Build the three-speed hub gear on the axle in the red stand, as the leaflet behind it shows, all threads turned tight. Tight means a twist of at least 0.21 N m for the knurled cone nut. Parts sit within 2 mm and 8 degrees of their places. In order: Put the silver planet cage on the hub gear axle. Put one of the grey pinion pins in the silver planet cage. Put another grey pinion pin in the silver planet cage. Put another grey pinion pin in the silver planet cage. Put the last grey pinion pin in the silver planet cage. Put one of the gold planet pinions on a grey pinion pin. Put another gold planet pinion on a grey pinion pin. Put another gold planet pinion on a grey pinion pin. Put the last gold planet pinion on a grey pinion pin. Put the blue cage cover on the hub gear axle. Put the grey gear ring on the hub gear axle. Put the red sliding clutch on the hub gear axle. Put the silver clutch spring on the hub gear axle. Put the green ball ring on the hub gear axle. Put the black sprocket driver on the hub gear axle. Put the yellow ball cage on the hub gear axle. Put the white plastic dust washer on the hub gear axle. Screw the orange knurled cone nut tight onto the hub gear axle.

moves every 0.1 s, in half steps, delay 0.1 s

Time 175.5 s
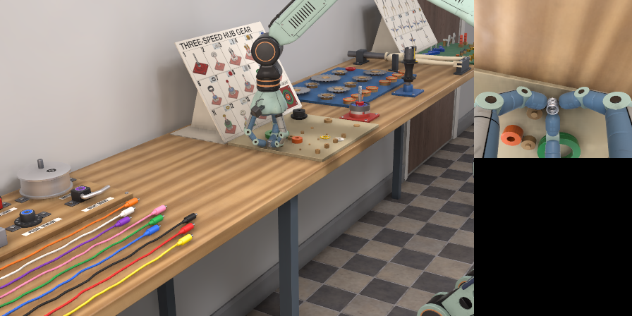C519 R514637658500600500438500579017t500484633i514508633m485508633e581520644

Rt500504500i495497500m504498500
Rt500504500i497498500m505498500
Rt500501498i497498497m503499498
Rt500502497i494497495m505497496
Rt500504496i492496493m507496494
R500498500
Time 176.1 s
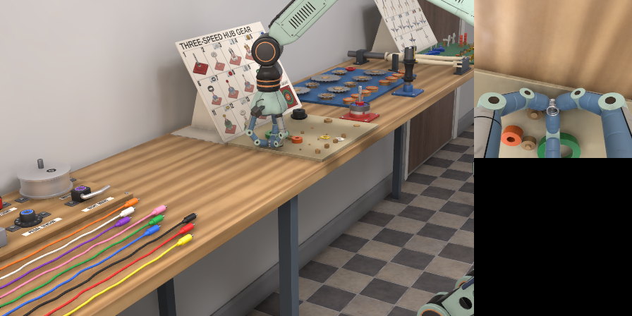C519 R514637658500600500438500579010t500486632i511506633m488507633e581520644

R500488500i493496495
R502474501m506497496
R505450505
R514430515i494497496
R539424537
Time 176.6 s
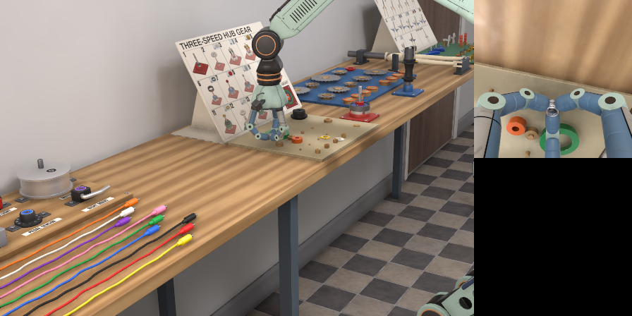C519 R514631658500600500438500579010t500487632i510506632m488506632e583516644

R565428561
R581442575
R587456582
R590468585
R591474587
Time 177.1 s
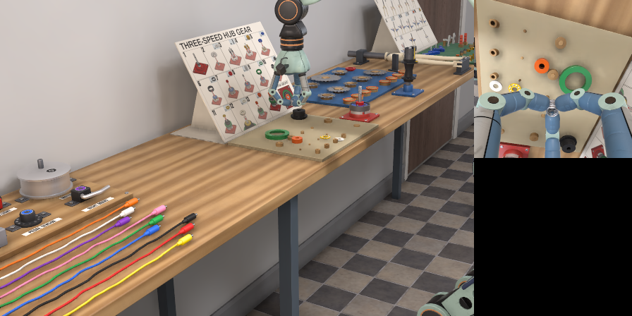C519 R532613675499600500438500579010t500487632i510506632m488506632e599500650

R593480588
R594486590
R594490590
R591494587
R591498587
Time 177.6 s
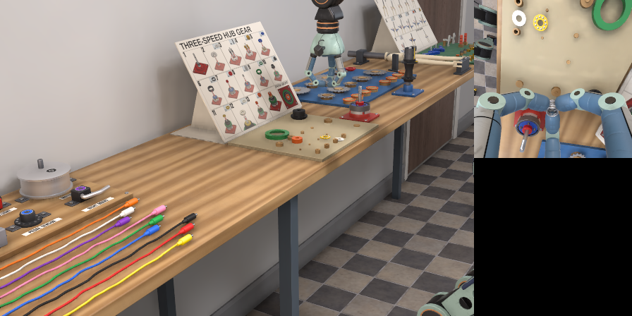C519 R558608699499600499438500579010t500487632i510506632m488506632e614493657

R590504585
R576510572501500498500
R560514558
R537516535
R520516519
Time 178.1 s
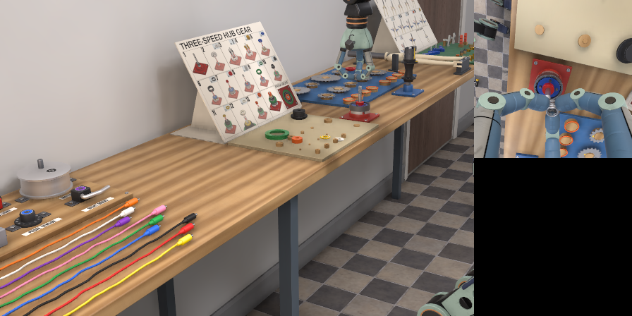C519 R581610721500600499438500579010t500487632i510506632m488506632e622494666

R508512508
hold
hold
hold
hold
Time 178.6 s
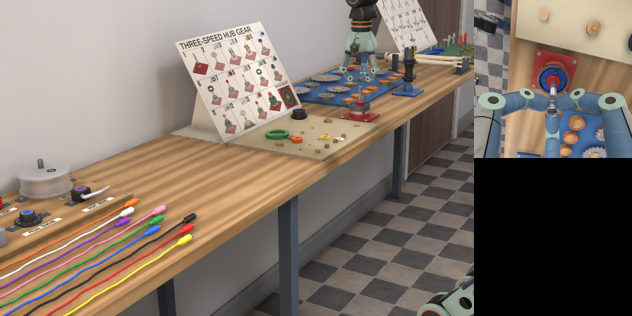C519 R583612723500600500438500579010t500487632i510506632m488506632e622494667

R500506500m506496495
R498512501
R498520501
R500526500t500502499i496498498m504498497
R500534500
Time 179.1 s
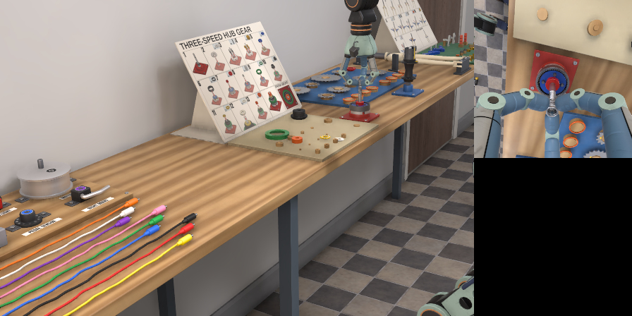C519 R583615723500600500438500579010t500487632i510506632m488506631e621495668

R500540500
R501536502
R500530500
R500522500
R500516500t500503498m505498497
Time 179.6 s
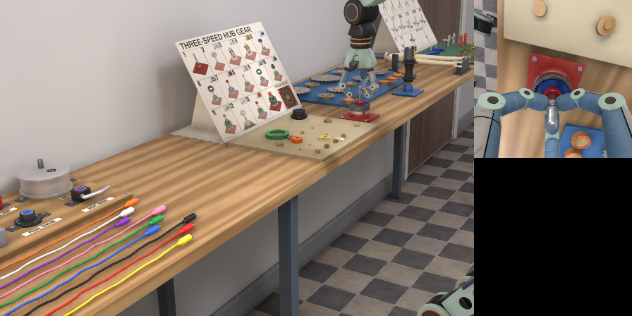C519 R583625723500600500438500579010t500486632i511506632m488506631e618500672

hold
hold
R501500502i496497497
hold
hold
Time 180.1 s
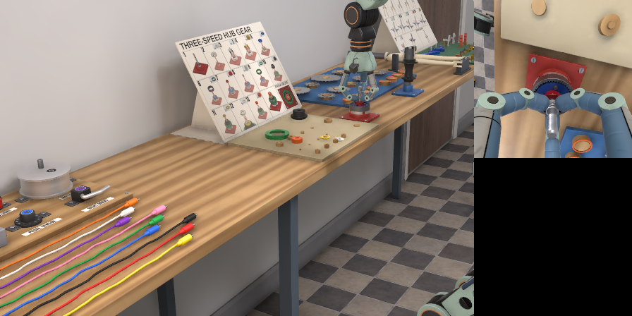C519 R583626723500600500438500579010t500486632i511506632m488506631e618501673

hold
Rt500502499i497499499m502499499
Rt500501500i499500500m501500500
Rt500498500i502501500m498501500
Rt500496500i504502500m496502500
R500500500
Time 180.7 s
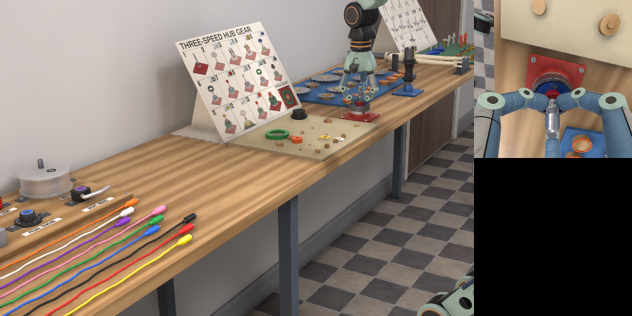C519 R583626723500600500438500579012t500485632i512506633m487507632e618501673

Ri503502500m498501500
Rt500499500i502502500m499501500
Rt500499500
Rm499501501
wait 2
R500488500t500488502i510506500m490506500
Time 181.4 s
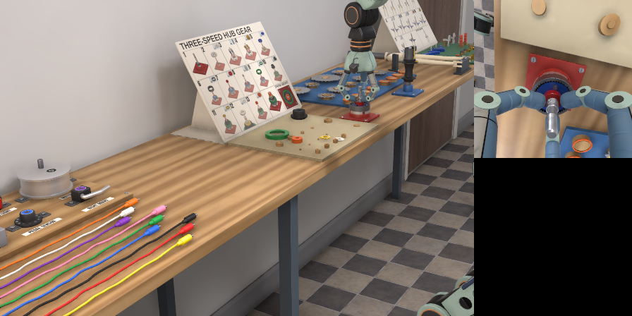C519 R583626723500600500438500579021t500481632i516509633m484509633e618501673

R499472498t500484506i520512512m480512512
R489452491t500479513i517510512m483510512
R474440480500502500500t500484511i514508510m487508510
R446444463500506500500m494504504
R420458445500510500500t500497502
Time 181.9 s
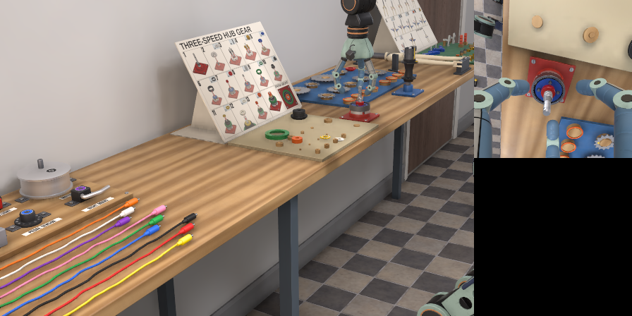C519 R578615720500600500439500580069t500457645i537521646m463521645e620496668

R409476436500512500500
R405490433498512501500t500499500
R402502432498512501500
R402508432500512500500
R405514433500512500500
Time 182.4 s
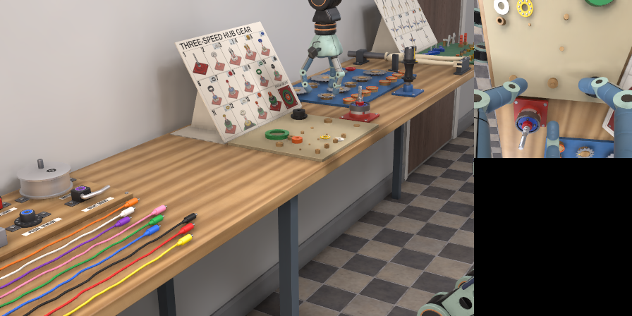C519 R553611702501600500449500586073t500455647i539522647m461522646e611497660

R405520433499512502500
R405526433499512502500
R408530436501510502500
R420534445501508502500
R438536457499508502500
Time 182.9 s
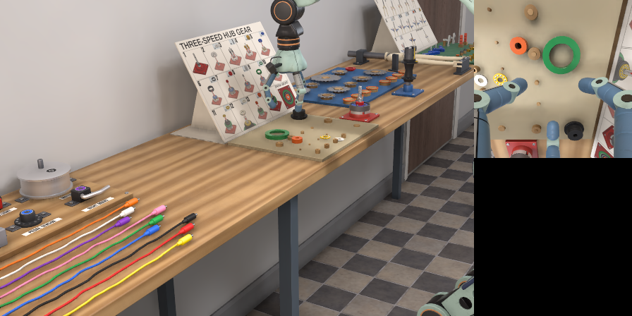C519 R526617684501600501458500591073t500455647i539522647m461522646e596507655

R461530473
R482522486
R493512496
R498504501
hold
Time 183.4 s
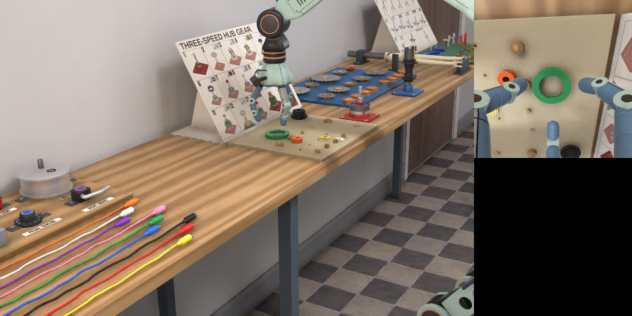C519 R519623679500600500461500592073t500455647i539522647m461522646e588514653

hold
R502516501
R504532501
R504540501
R502538499
R500528500
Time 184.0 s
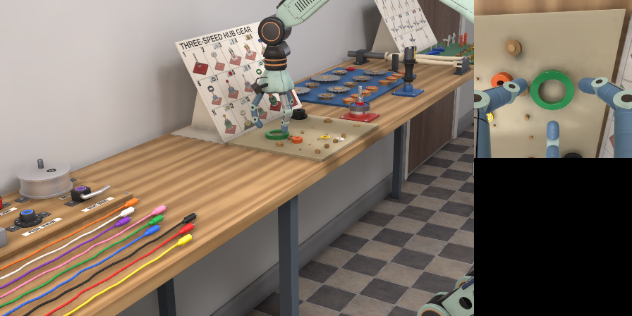C519 R520629679500600500461500592073t500455647i539522647m461522646e587517654

R500516500t500501500i499500500m502499500
R500508500t500504499i494497499m506496499
R500506500t500504497i497498497m503498497
R500504500t500503500i496498500m504498499
R500504500t500501497i498499495m501499495
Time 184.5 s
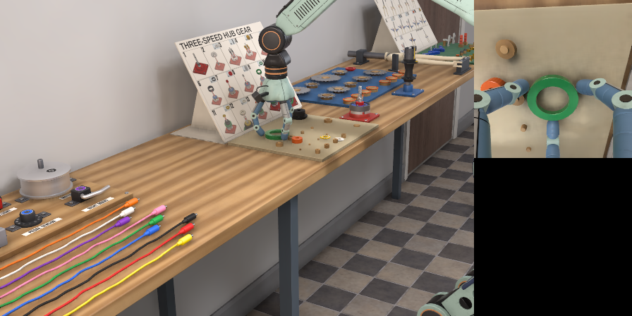C519 R520634679500600500461500592065t500459645i535520645m465520645e586519654

R500504500t500503494i498499494m502499494
R500504500t500502495i502501500m498501500
Rt500502502i498498502m503499502
Rt500505503i491495500m509495500
Rt500509501i487492497m513492497
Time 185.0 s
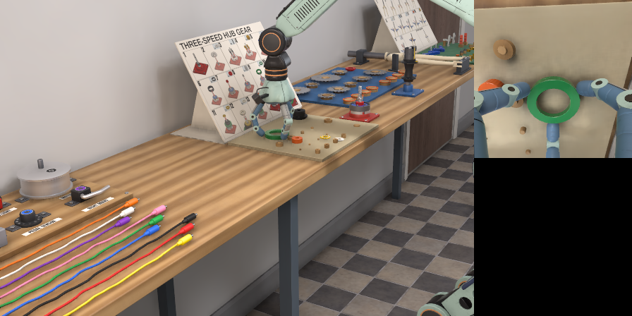C519 R520635679500600500461500592064t500461641i535520643m465520643e585519654

R500502500i488493497
Rt500509498m511494497
hold
R500500500
R500490500
R500476500
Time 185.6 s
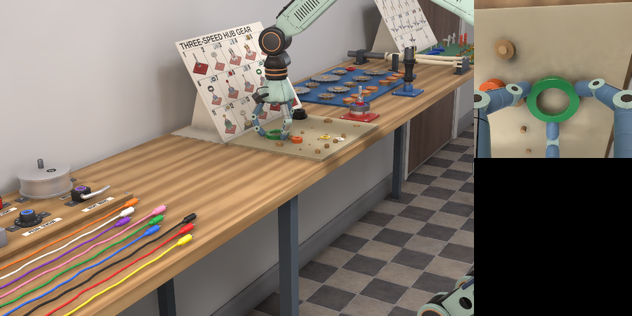C519 R520634679500600500461500592060t500462644i533519643m467519643e586519654

R505450503
R515428510
R539416529
R566416544499500498500
R585428557
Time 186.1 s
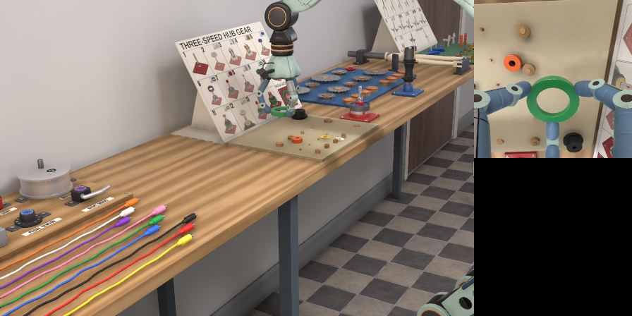C519 R526617683500600500461500592060t500462644i533519643m467519643e593510654

R595440565
R598456570
R601466572
R605476572
R606486574
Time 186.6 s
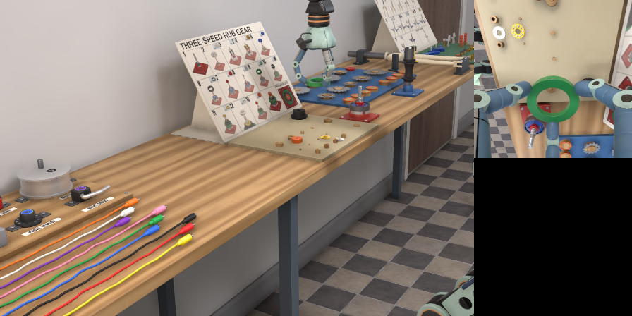C519 R553603702500600500461500592060t500462644i533519643m467519643e611495657

R606500574
R603514573
R591542564
R572566550
R540580530t500510497i490494498m510494498
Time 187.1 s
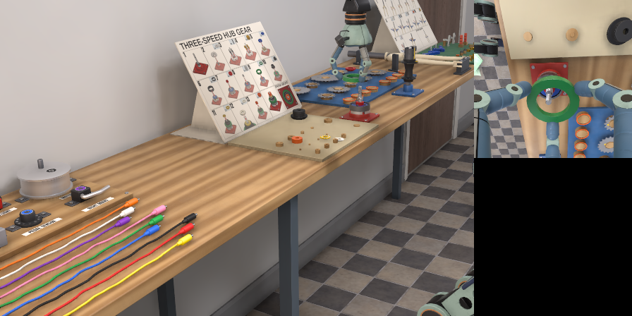C519 R580609720500600499461501592060t500462644i533519643m467519643e622492664

R513578511
R502558499
R499534498
R500516500
hold
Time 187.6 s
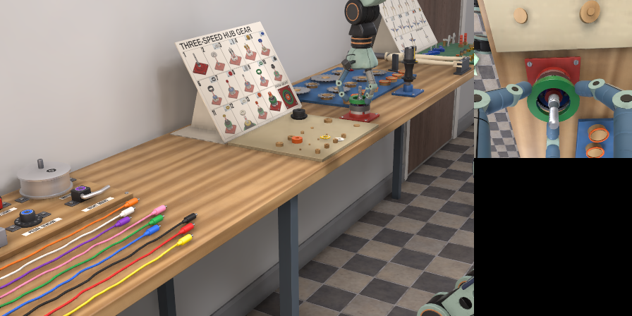C519 R583624723500600500461501592060t500462644i534519644m467519643e619499672

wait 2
R499502498
R499504498
R500508500
R498508501
R498506501
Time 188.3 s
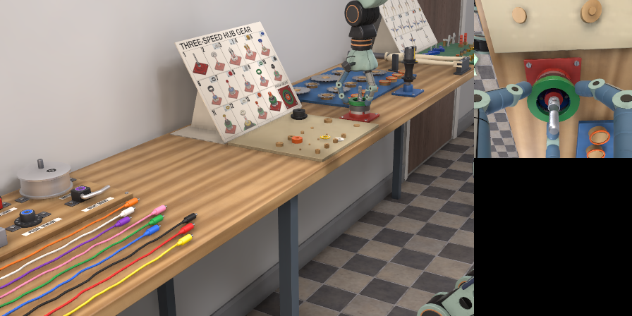C519 R583625723500600500461500592060t500462644i534519644m467519643e618500672

R500504500
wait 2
R500500500
hold
Rt500507498i492495498m508495498
Rt500502500i497498500m503498500
Rt500499501i501500501m499500501
